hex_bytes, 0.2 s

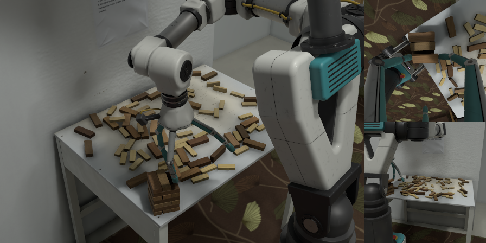R 2 765 863, 7 100 2, 27 -4 96, 139, tips 0 -44 200, 40 22 199, -119 69 177. Base. Camera 881, 1 59 81, 100 -1 0

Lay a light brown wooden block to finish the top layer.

8007F48018078037EC4AC800800800800800800800800800800800800
